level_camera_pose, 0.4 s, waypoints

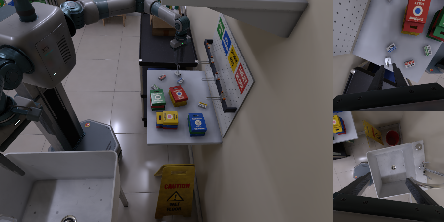R -347 568 287, 0 100 0, -29 0 -96, 128. L 139 850 1105, 4 100 0, -81 3 -59, 31. Base. Camera 974, 5 78 62, 100 -7 0
R413642322500600500471500404128 L535713526504600500419503441031 B500500500

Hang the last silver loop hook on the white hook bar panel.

L535733527499600500421500438031
